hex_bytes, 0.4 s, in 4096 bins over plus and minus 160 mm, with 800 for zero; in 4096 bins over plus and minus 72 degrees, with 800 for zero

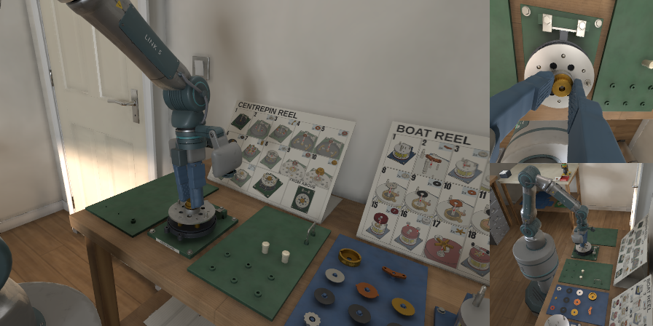R -93 342 593, 10 99 -10, 72 -14 -68, 26. Base. Camera 431, 3 37 93, 100 -7 0

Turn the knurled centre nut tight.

7CC7F68087FF7BF9BEBA9800800800
